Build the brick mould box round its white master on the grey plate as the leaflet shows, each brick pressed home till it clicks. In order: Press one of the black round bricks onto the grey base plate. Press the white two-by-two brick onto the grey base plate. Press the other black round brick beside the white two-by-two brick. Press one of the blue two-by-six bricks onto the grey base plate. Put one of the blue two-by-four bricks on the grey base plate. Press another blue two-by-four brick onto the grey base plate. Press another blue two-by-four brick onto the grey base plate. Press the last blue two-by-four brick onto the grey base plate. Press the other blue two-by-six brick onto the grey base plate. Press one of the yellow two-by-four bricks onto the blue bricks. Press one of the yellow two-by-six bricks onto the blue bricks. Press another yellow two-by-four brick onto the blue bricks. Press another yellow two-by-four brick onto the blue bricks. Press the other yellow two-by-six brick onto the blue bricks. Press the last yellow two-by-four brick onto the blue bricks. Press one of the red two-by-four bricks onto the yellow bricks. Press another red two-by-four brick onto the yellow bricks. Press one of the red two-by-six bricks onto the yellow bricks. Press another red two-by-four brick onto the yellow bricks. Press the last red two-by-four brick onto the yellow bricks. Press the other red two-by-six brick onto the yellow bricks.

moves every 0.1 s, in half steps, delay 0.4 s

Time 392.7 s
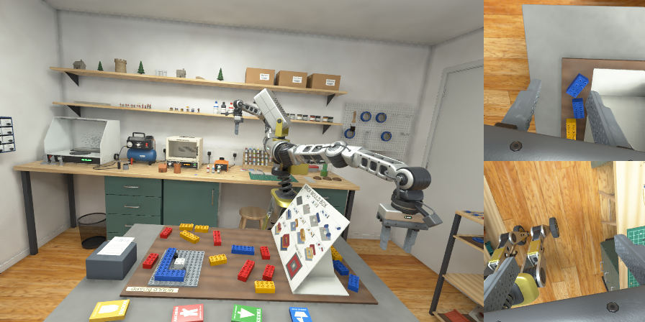C511 R496529664500600500494500600110e559495693 L623586393505600508401503517053e602528458

L478570504487488500500
L476594491484484499500
L490606499484484497500
L512606524488484499500
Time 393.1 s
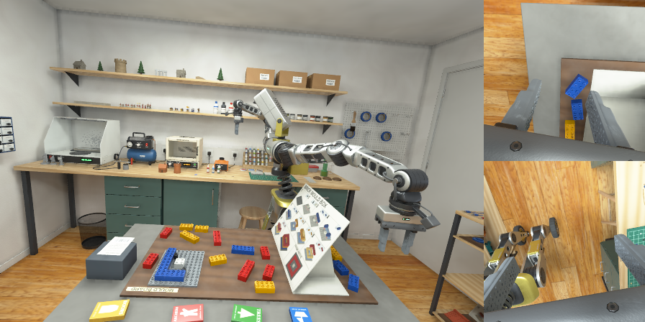C511 R497529664500600500494500600110e559495693 L621591395504600506401504514053e606525461

L524592559492484500500
L520574589498486501500
L503550609501488502500
L484532618503488505500e529452544
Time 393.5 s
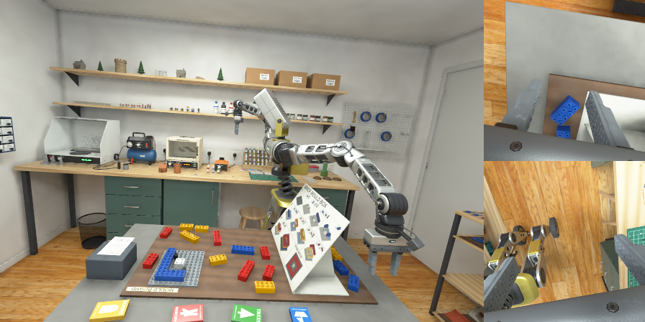C511 R496529664500600500494500600110e559495693 L620613396505600496400505501053e611528464

L466518621505490506500e516446538
L457510619507492506500e490438520
L460506601507492504500
L465506575505492504500
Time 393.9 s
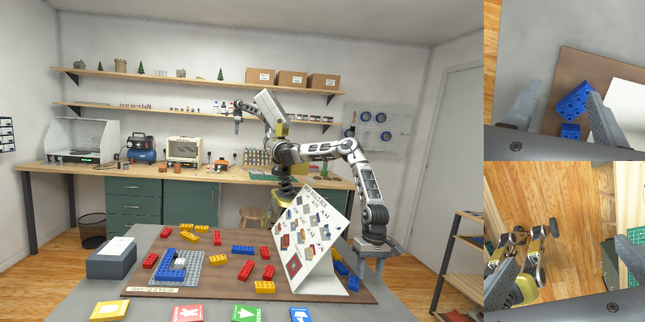C511 R497529664500600500494500600110e559495693 L621626419504600496401503490053e619521473

L476506547503494503500e479480494
L489506524503494503500e482488490
Le492498493
L499502502500500500500
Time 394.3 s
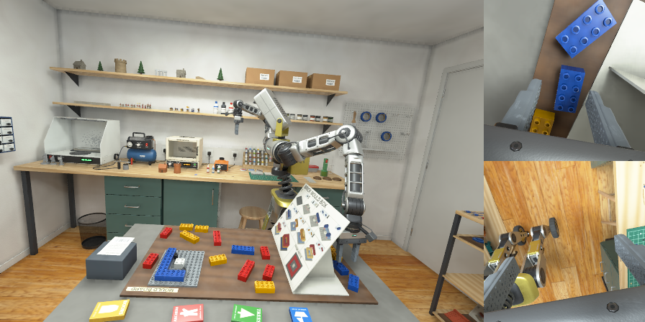C511 R496529664500600500494500600110e559495693 L612627441501600499401501484053e616509476

hold
hold
hold
hold
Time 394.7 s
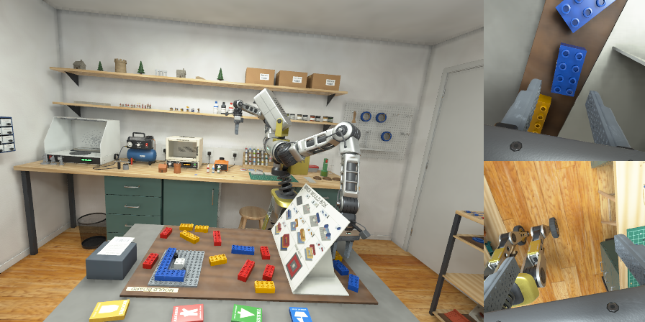C511 R497529664500600500494500600110e559495693 L611628444500600500402500481053e613508474

L499500498
hold
L498502499
hold
L500500500
hold
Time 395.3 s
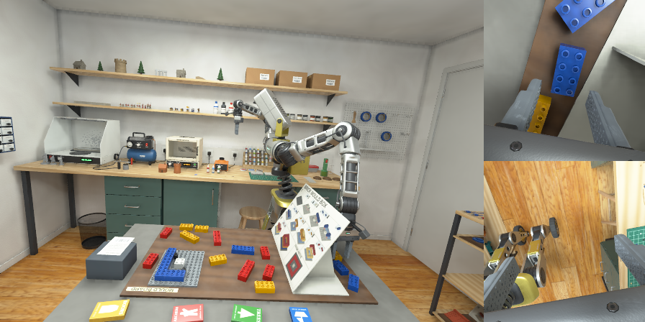C511 R497529664500600500494500600110e559495693 L611628444500600500402500481053e613508474

L500508500
L500522500500498500500
L500532500
L502534499500498500500
L500528500
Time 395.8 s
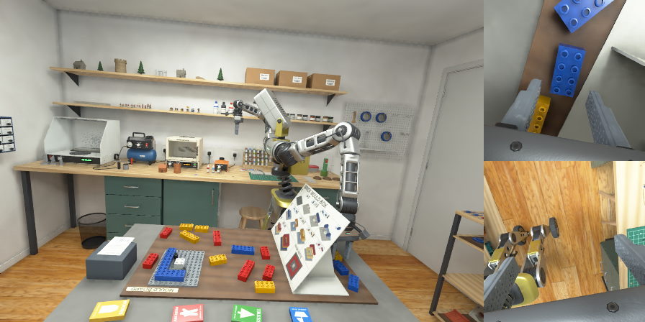C511 R497529664500600500494500600110e559495693 L611628444500600500402500481053e613508474

L500518500
L500510500
hold
hold
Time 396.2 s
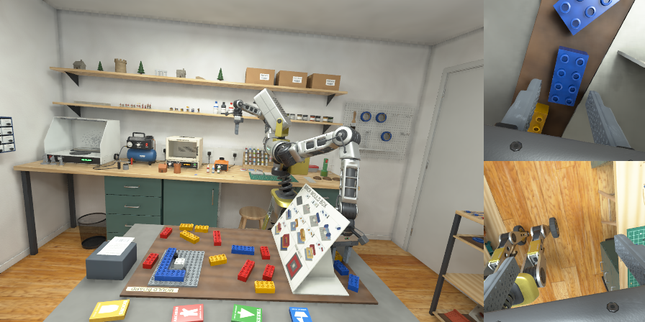C511 R497529664500600500494500600110e559495693 L611635443500600500402500480053e612514470

L500500500500500500460
L500500500500500500460
L500500500500500500462
hold
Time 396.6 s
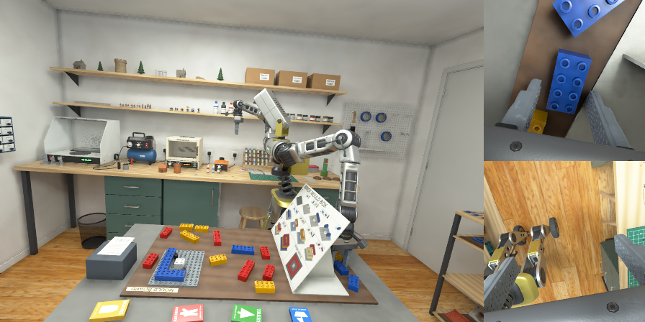C511 R497529664500600500494500600110e559495693 L611637443500600500402500480053e612515469

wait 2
L500476500
L503454497500504500500
L513456479501520498500e519480528
L524466453499538496500
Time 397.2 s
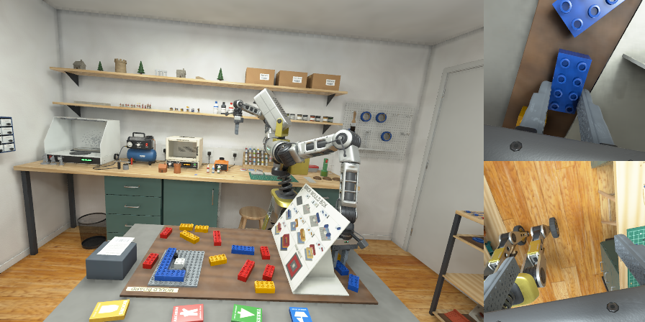C511 R497529664500600500494500600110e559495693 L611637443500600500402500480031e612515469

L534470420495546494500
L539470397493546494500
L534470385493544494500
L524470382493542494500
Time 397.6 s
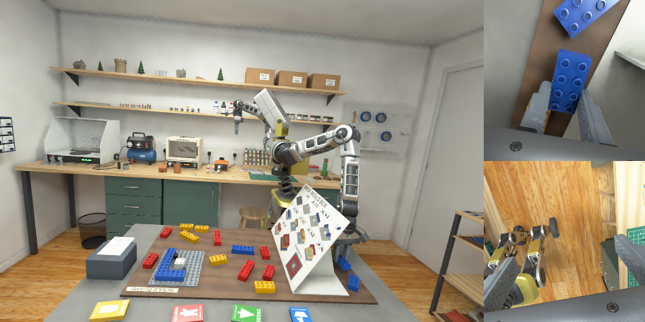C511 R497529664500600500494500600110e559495693 L612629440501600500400501491031e615511474

L508468379493542496500
L493468377491540495500
L471470381491536495500
L446472388493534496500
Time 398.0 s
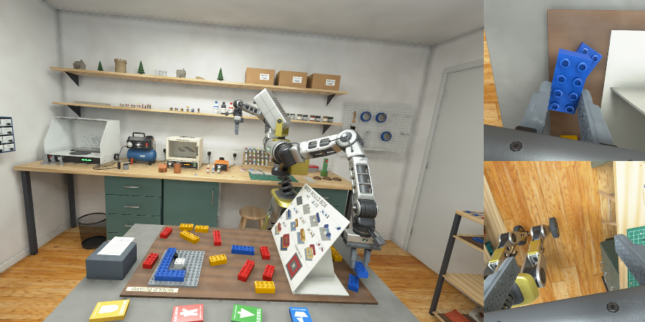C511 R497529664500600500494500600110e559495693 L620622417504600495403506525031e618520472

L423474400494532498500
L406478416494528498500
L393482433496524499500
L382486448498522499500
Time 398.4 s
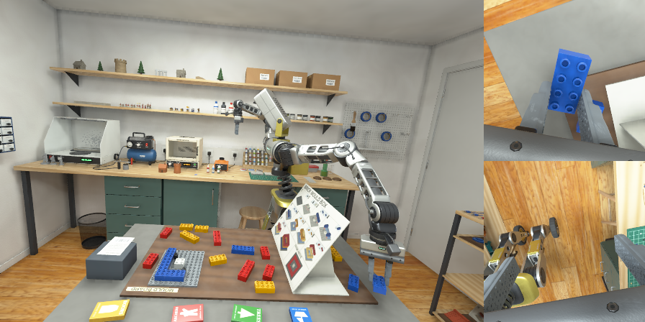C511 R497529664500600500494500600110e559495693 L616615391505599488415510552031e608532461

L375490465498522499500
L373492479498520499500
L372496496500518500500
L371502508502516501500
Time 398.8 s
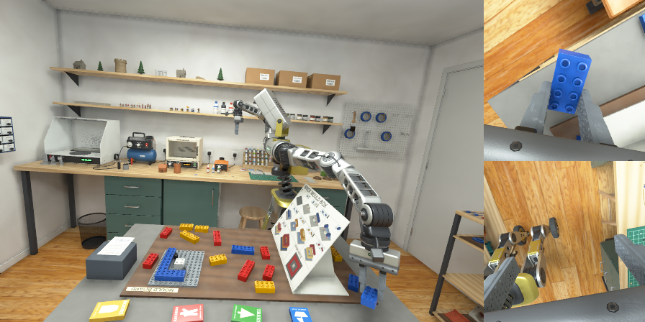C511 R497529664500600500494500600110e559495693 L594611374502599485428512568031e588540451

L373504521502514501500
L373506533504514501500
L377508543504514501500
L380512552504514501500
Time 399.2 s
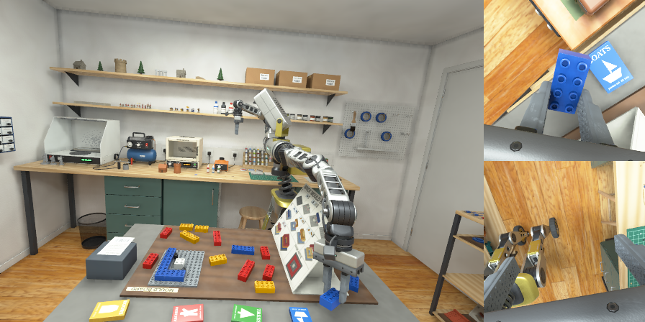C511 R497529664500600500494500600110e559495693 L565609371501599485439512578031e575541449

L384512560504514501500
L388514567504514499500
L393516573504512499500
L394518575504512499500
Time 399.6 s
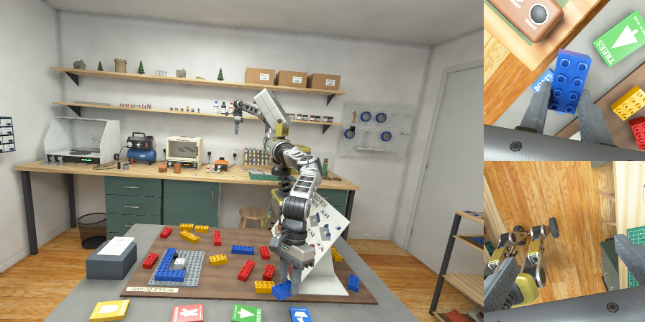C511 R497529664500600500494500600110e559495693 L537611379499599488448510585031e570542449

L398520578504514499500e456508502
L400520583504514499500e451506504
L402520586506514500500e447508509
L406522587506514500500
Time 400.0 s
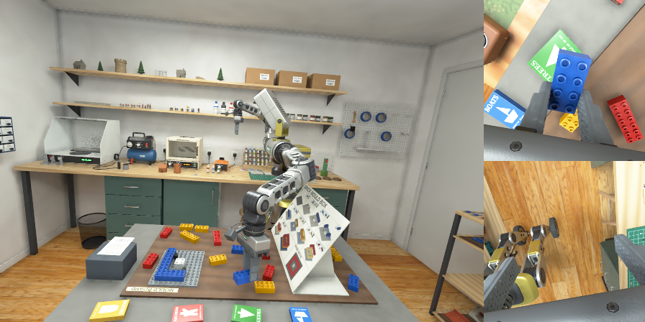C511 R497529664500600500494500600110e559495693 L513614394499600491457508590031e563545449

L407522587504514499500
L409524590504516499500
L410524592504518499500
L415524590505520497500
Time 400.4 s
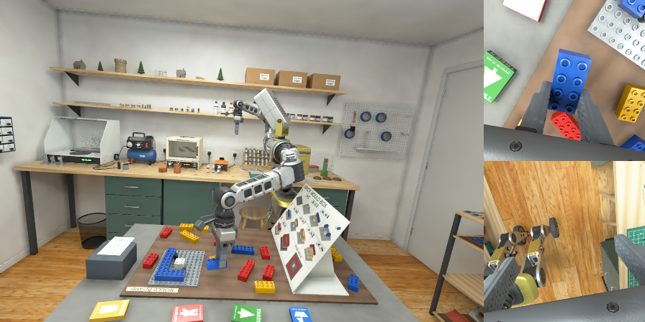C511 R497529664500600500494500600110e559495693 L491619413498600495467505594031e551547451

L429522577504522499500
L446520561502522499500
L469514535502518501500
L487508515500512500500
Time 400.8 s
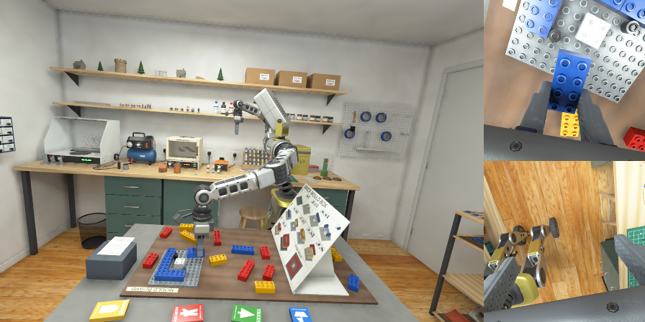C511 R497529664500600500494500600110e559495693 L470624433499600498479502598031e535551457

L497504503500506500500
hold
hold
hold
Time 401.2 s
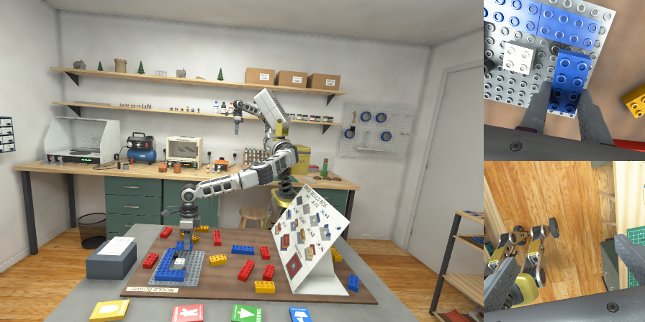C511 R496529664500600500494500600110e559495693 L460628445500600500494500600031e528554461

L502504501
L504508501
L504514501500502500500
L502520501
L498520499
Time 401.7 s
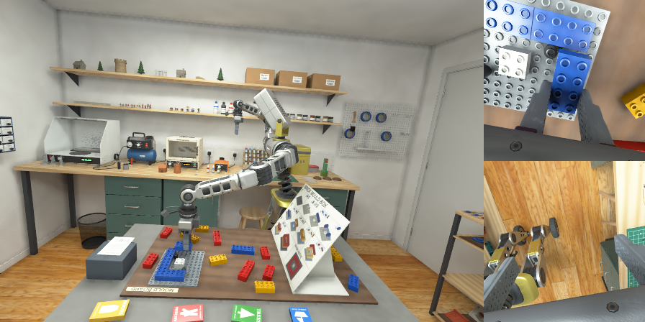C511 R497529664500600500494500600110e559495693 L460628445500600500496500600031e528554461

L496516499
L498512499
L499508498
L498508499
